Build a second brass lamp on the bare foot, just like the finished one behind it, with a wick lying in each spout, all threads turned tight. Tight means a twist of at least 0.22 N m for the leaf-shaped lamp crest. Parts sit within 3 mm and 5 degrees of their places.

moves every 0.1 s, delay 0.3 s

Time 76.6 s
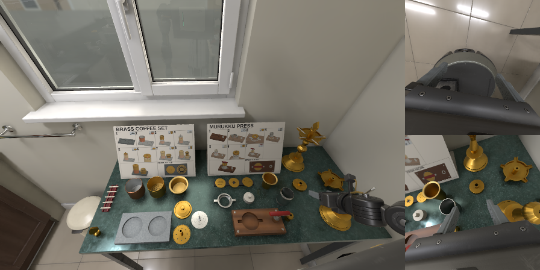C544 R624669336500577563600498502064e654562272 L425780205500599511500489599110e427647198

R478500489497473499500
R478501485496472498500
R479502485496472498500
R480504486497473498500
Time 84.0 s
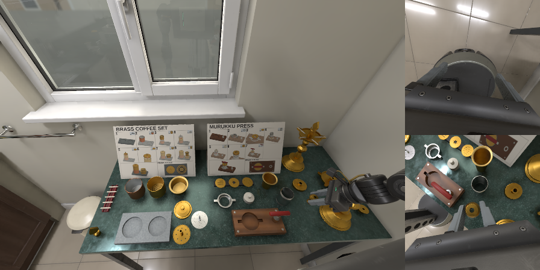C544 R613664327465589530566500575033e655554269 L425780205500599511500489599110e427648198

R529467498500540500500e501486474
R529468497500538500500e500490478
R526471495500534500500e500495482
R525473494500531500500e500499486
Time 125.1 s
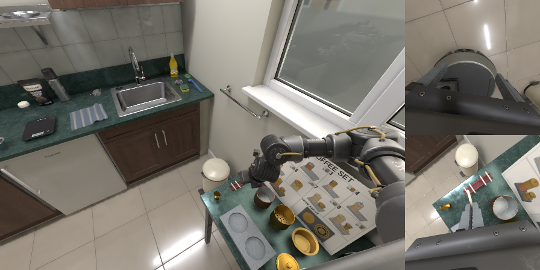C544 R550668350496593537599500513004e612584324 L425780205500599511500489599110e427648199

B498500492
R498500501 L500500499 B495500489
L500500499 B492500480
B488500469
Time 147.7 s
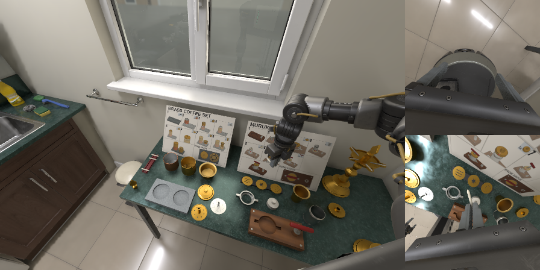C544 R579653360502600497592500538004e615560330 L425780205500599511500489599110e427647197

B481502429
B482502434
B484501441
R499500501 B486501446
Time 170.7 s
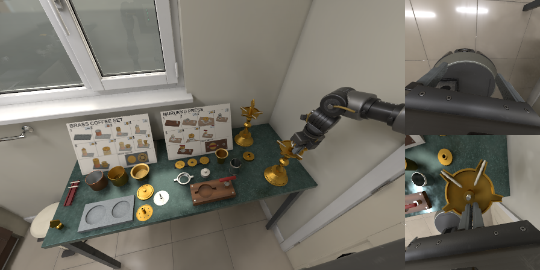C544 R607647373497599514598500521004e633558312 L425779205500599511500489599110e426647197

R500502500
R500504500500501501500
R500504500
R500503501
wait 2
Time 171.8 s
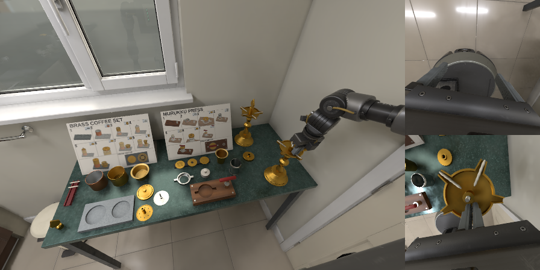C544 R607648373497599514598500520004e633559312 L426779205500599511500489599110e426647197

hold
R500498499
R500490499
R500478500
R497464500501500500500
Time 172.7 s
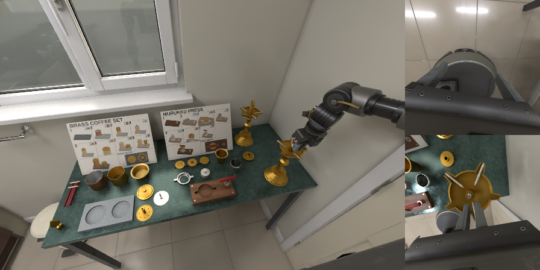C544 R606640373497599514598501520012e634556311 L425779205500599511500489599110e426647197

R464511492497500499500
R472520493494500499500e483501519
R479517495495500500500e485497515
R487510497497500500500e490496510
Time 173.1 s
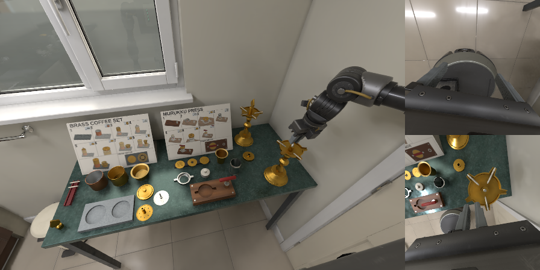C544 R594628371496598521598500520012e634551311 L425779205500599511500489599110e426647197

R493505497
hold
hold
R500500500
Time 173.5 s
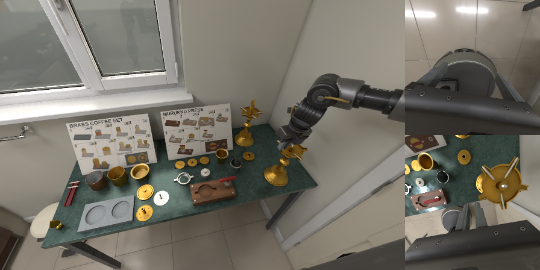C544 R585635369497599514598500520012e628551317 L426780205500599511500489599110e427647197

hold
hold
B500500502
B502500507
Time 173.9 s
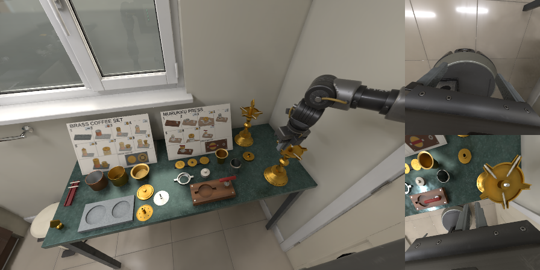C544 R585635368497599514598500520012e628551317 L426780205500599511500489599110e427647198

B504500515
B506500523
R498501502 B508500530
B510500537
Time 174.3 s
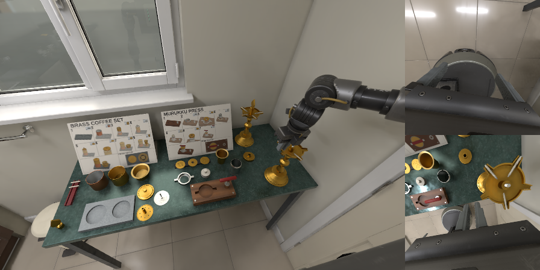C544 R585635369497599514598500520012e627551318 L425780205500599511500489599110e426647198

R498500501 B512500544
L500500499 B514501551
B515501557
B517501563
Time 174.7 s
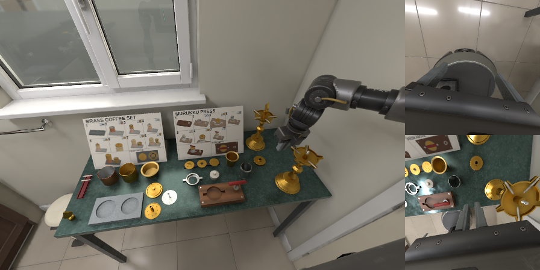C544 R584636369497599514598500520012e627551318 L425780205500599511500489599110e427647198

B518501568
B520501572
R498499501 B521501576
R499499500500499500500 B522502582
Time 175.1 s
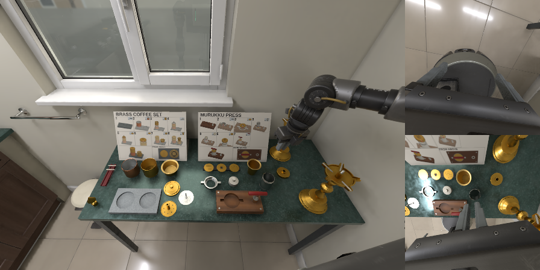C544 R584636369497599514598501520012e627551318 L425780205500599511500489599110e426647198

R498500501 B522502584
B523502586
B523502584
B523502586
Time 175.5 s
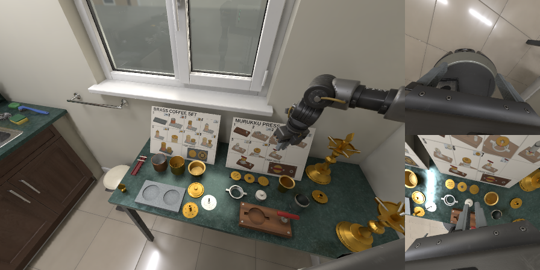C544 R584635369496599514598501521012e627551318 L425780205500599511500489599110e426647197

L500500499 B523502586
B523502587
B522502584
B522502582
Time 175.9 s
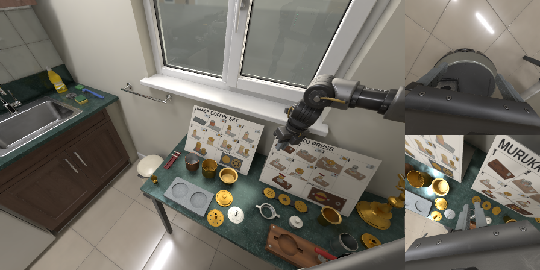C544 R584636369496599514598501521012e627551318 L425780205500599511500489599110e427647197

B521502578
B521502576
B519502571
B518502566
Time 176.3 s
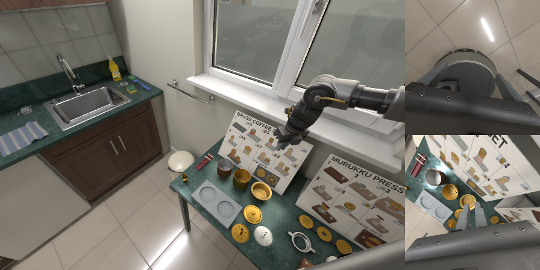C544 R584636369496599514598501521012e627551318 L426780204500599511500489599110e427647197

R501499499 B516502561
L500500500 B514501554
B513501549
L500500500 B511501542
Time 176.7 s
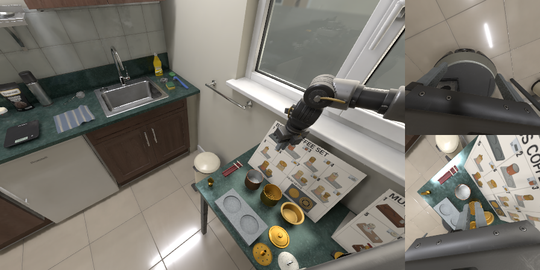C544 R584636369496599514598501521012e627551318 L426780204500599511500489599110e427647197

R501500499 B509501535
B507501527
R501500498500501500500 L500500500 B505501520
B503501512
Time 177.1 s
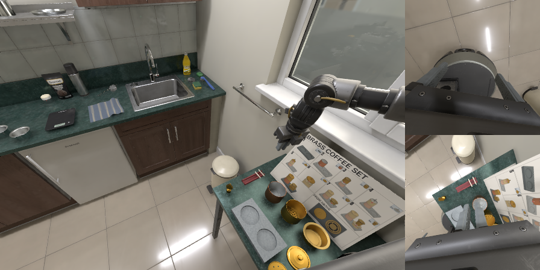C544 R584635369497599514598500521012e627551318 L426780205500599511500489599110e427647197

R502499498 L500500501
hold
hold
R500500500
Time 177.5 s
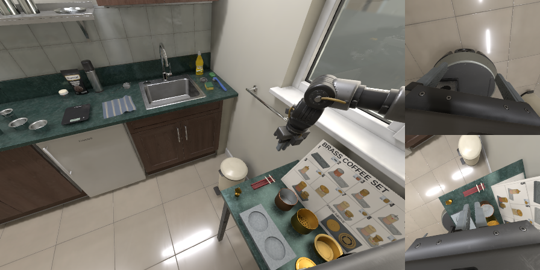C544 R584636368497599514598500520012e628551317 L426780205500599511500489599110e427647198

hold
hold
hold
hold
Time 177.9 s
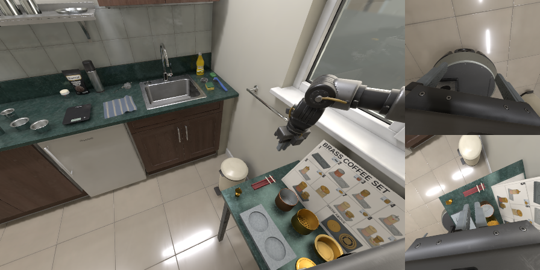C544 R585635368497599514598500520012e627551318 L425780205500599511500489599110e427647198

R503512501503499501504 B500500500
R506527503506498501500
R510542504509496502500
R512550505510495503500
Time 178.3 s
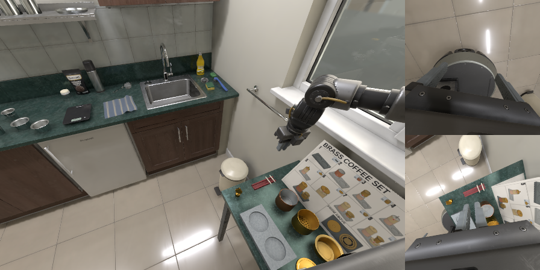C544 R585636369497599514598500521012e628551317 L426780205500599511500489599110e427647198

R514556504511495503500
R514558504510495503500
R514558504508495502500e502525494
R513556504506495501500e497525498
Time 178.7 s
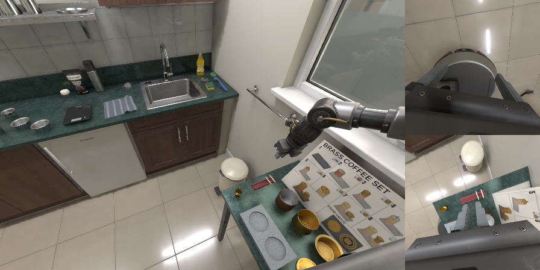C544 R588653370493597525597501526016e632559313 L425780205500599511500489599110e427647198

R511549503504495501500e494525501
R510544502503496501500
R508536502502497501500
R506527501501498501500
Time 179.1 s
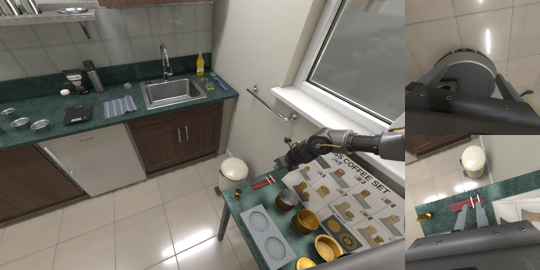C544 R594676372489594533595500533016e632570311 L425780205500599511500489599110e427647198

R504518501501498500500
R502511501
R501505500
hold
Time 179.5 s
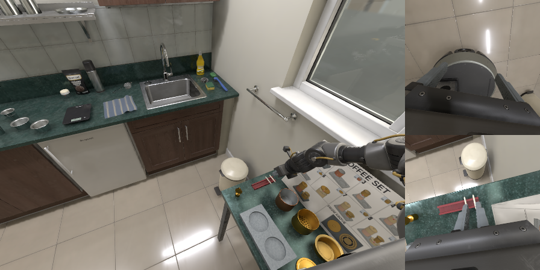C544 R597690373486593534593500536016e629579312 L425779205500599511500489599110e426647197

hold
hold
hold
R497509508
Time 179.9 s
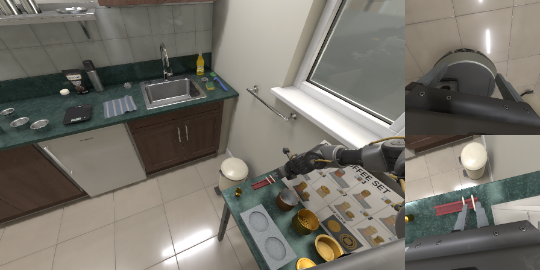C544 R598692373486593535593500537016e629581312 L425780205500599511500489599110e426647197

R494518516
R493523516499499501500
R495521512
R498516505
R499511502
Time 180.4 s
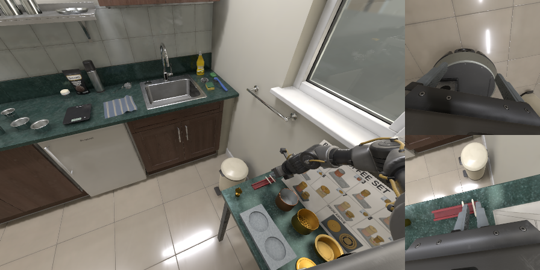C544 R596698377486593534593500538016e623586315 L426780205500599511500489599110e426647197

R500506499
R499504500
R500502500
hold
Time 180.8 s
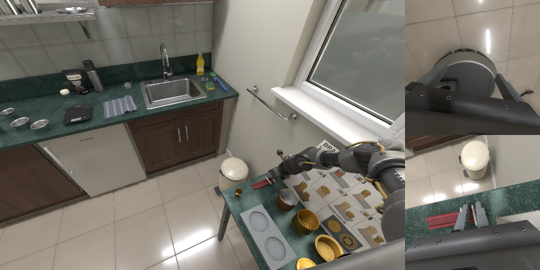C544 R596703379485593534593501538016e619590317 L425780205500599511500489599110e426647197

hold
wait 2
R500501500500500500484
hold
hold
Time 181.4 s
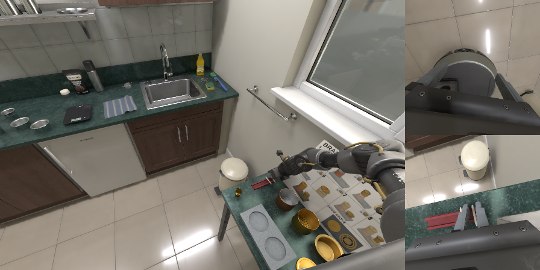C544 R596703379485593534593501538016e619590317 L426780205500599511500489599110e426647197

hold
hold
hold
R501495497
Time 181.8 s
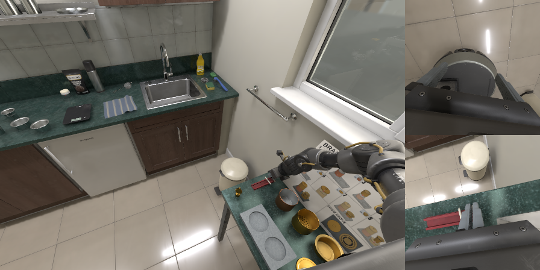C544 R596703379485593535593501538004e619590317 L426780205500599511500489599110e426647197

R502483494
R505469488500502500500
R507461479500506500500
R507458473500513500500
R506457472500520500500e528472479
R504458472500525500500e522474482
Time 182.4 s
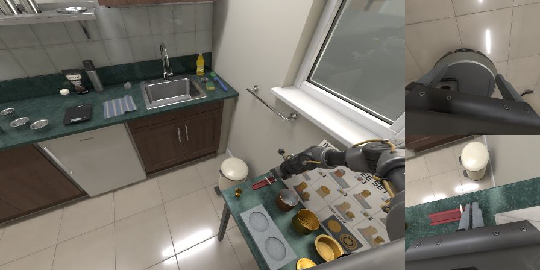C544 R596697376486593535593500537004e624585314 L425779205500599511500489599110e426647197

R503461472499526500500
R503466470499526500500
R504474466499526500500
R504482466500524500500
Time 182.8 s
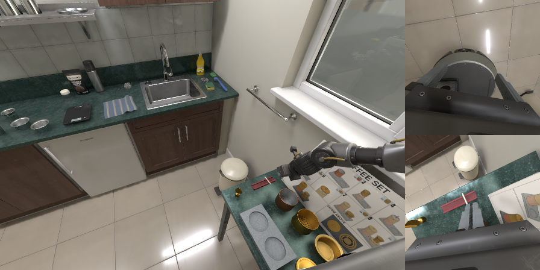C544 R599680365495592538599500513004e636574306 L425780205500599511500489599110e426647198

R504490468500520500500
R503496475500515500500
R502499481499511499500
R501500489499506499500
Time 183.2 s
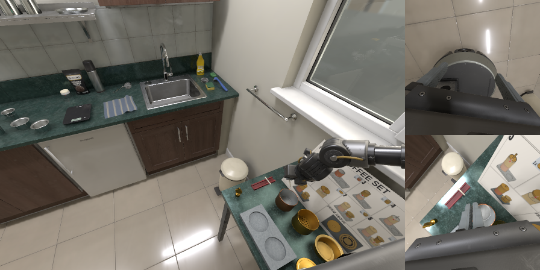C544 R600668350509593537597501474004e641568300 L426780205500599511500489599110e427647198

hold
hold
hold
B500500498
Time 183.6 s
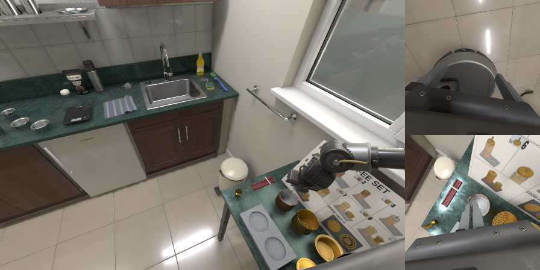C544 R601667344514593535592500462004e641569300 L426780205500599511500489599110e427647198

B498500493
B496500486
B494500478
R501499498 B492500470
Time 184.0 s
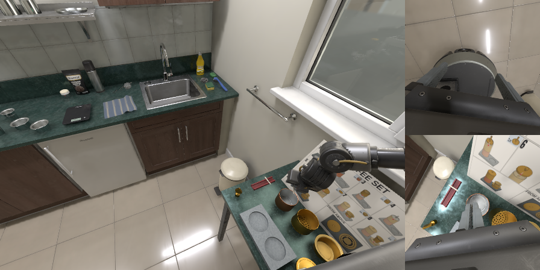C544 R601667344514593535592500462004e641569300 L426780205500599511500489599110e427647198

R501500498 B490500462
B489500456
L500500501 B487501450
R500500499500501500500 B485501442
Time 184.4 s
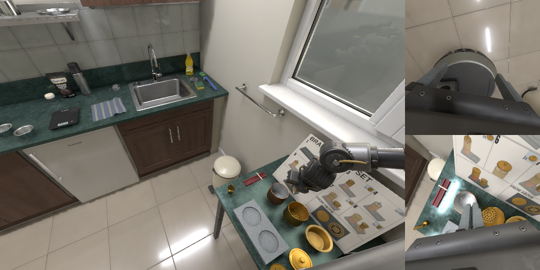C544 R601667343514593535592500462004e640569302 L426780205500599511500489599110e427647197

R501499499 B483501437
B482501433
R501499499 B481501429
B480501423
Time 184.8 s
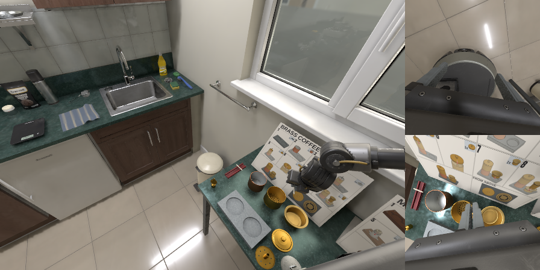C544 R601667343515593534592500461004e639569303 L426780205500599511500489599110e427647197

B479502420
B479502417
B478502416
B477502414
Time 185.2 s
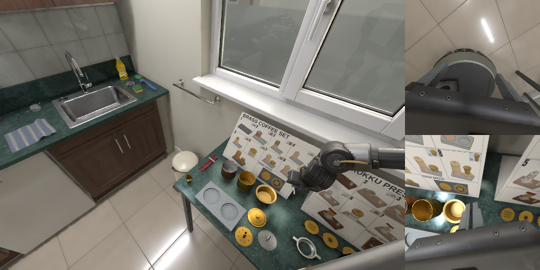C544 R602667343515593534592500461004e638569305 L425780205500599511500489599110e427647197

B477502414
B477502412
B478502415
B478502417
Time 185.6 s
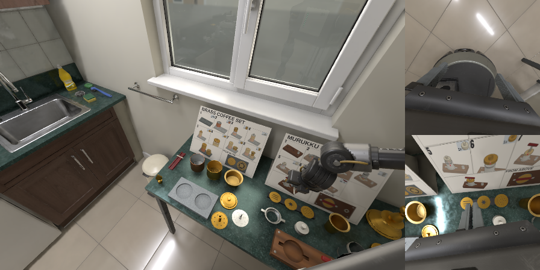C544 R601667343514593534592500461004e638569305 L425780205500599511500489599110e427647197

B479502419
B480502422
B480502424
B481502429
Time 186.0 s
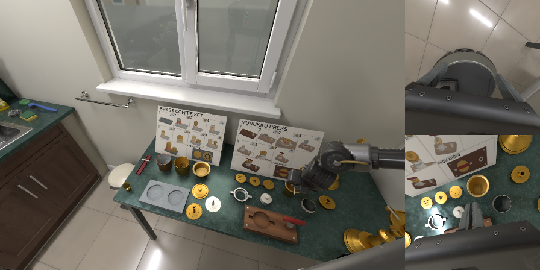C544 R601667343514593535592500461004e638569305 L425780205500599511500489599110e427647197

B483502433
B485502439
B486502444
B487501452
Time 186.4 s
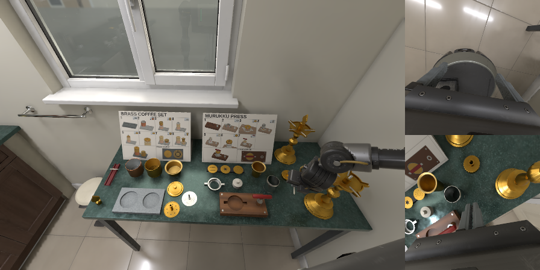C544 R601667343514593535592500461004e639569304 L425780206500599511500489599110e427647197

R499500500 B489501459
B491501464
R498500501 B493501471
L500500500 B495501479
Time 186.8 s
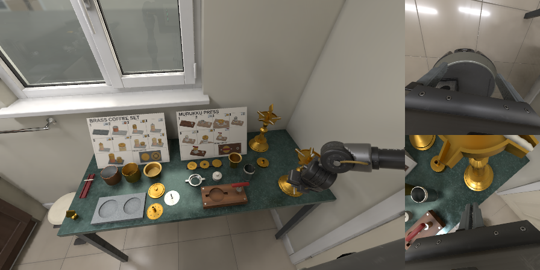C544 R601667343514593535592500461004e640569302 L425780205500599511500489599110e427647198

B497501487
R499500501 L500500499
R499500501
hold
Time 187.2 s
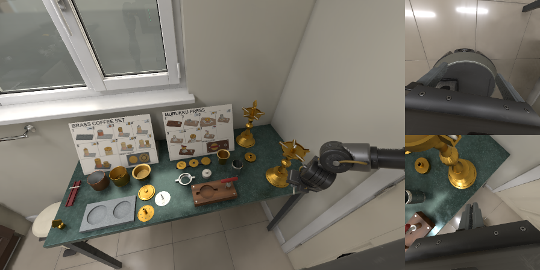C544 R601667343514593535592500461004e641569301 L425780205500599511500489599110e426647198

hold
hold
R500498500500499500500 B500500500
R501489505499492500500
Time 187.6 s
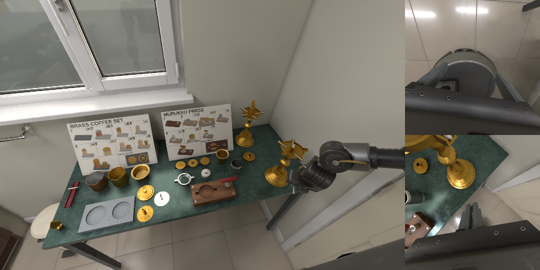C544 R601667343515593534592500461004e641569300 L426780205500599511500489599110e427647198

R502478510498483500500
R504469513497477500500
R504466513496474499500
R504465515496473499500
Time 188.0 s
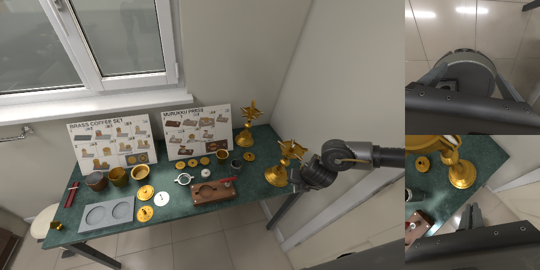C544 R601665345512593535595500468004e642568299 L426780205500599511500489599110e427647198

R504465515496472500500
R504465515496472500500
R504465515496472499500
R504465514496473499500
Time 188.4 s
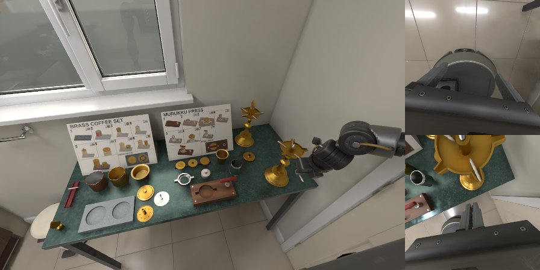C544 R603649351499595531600498510004e647561292 L426780205500599511500489599110e427647198

R504466514496473499500
R505470517496473499500
R507476521496473498500
R509486527496472498500e483490528
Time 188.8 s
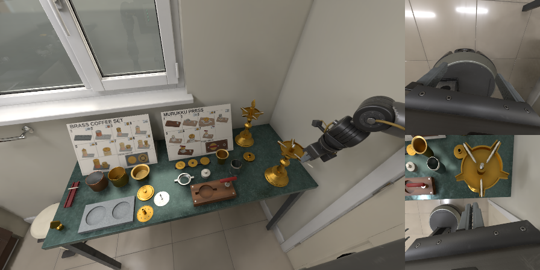C544 R605636356490596525590499543004e647558291 L426780205500599511500489599110e427647198

R511494532497472497500e478487533
R513499535498472497500e473483536
R513501535498472496500e468483539
R511504530499472496500e466484537
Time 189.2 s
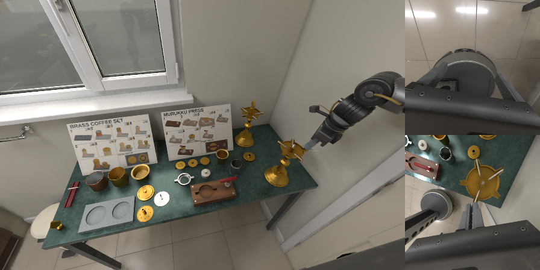C544 R608628366483598514567501574004e643554299 L425780205500599511500489599110e427648198

R507509523500473496500e469490531
R503515510500477496500
R500519499500482497500
R499516495500488498500
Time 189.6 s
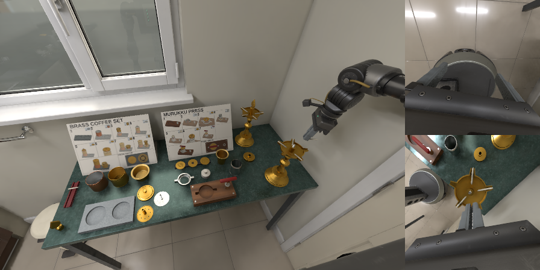C544 R613629378484599505534501594004e631548314 L426780205500599511500489599110e427647198

R500510495500493499500
R499504498
R499502500500499500500
R499500500
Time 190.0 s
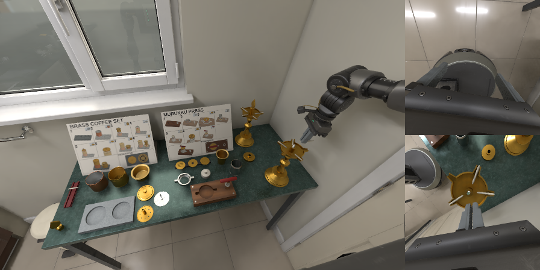C544 R613635379487599501511500599004e625548319 L425780205500599511500489599110e427647198

hold
hold
hold
R500511499
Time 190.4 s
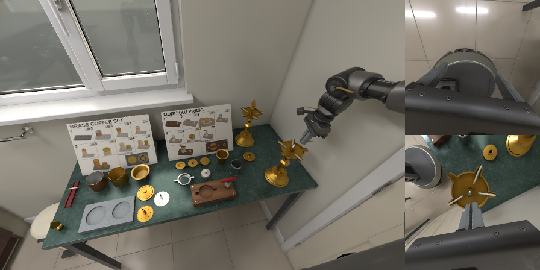C544 R613636379487599501510500600004e625549319 L426780205500599511500489599110e427647198

R499521499
R500525499
R500520500
R500514499
R499508499
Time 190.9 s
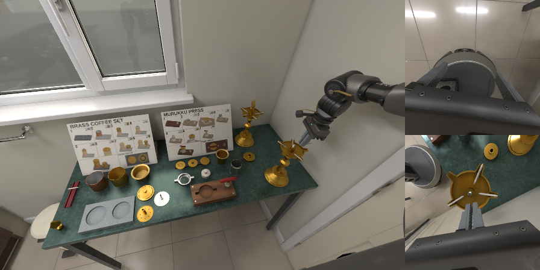C544 R613640378487599501510500600004e625551320 L426780205500599511500489599110e427647198

R499504499
hold
R500500500
hold
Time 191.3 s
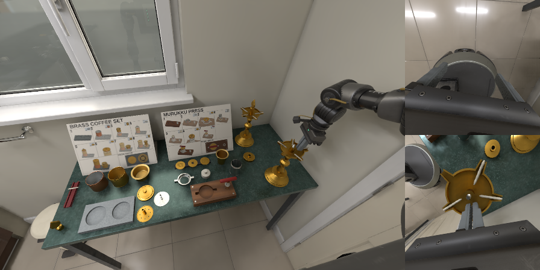C544 R612647378487599501510500600004e625554320 L425780205500599511500489599110e427647198

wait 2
R500502500500501499500
R500503500
R500504500
hold
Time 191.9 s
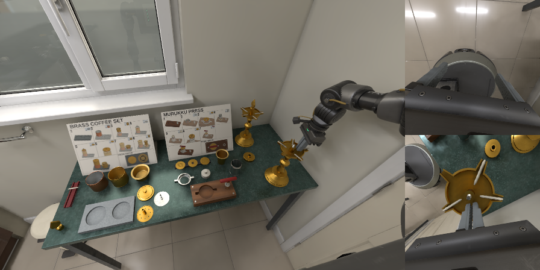C544 R612647378487599501510500600004e625554320 L426780205500599511500489599110e427647198

R500502500
hold
R500500500
hold
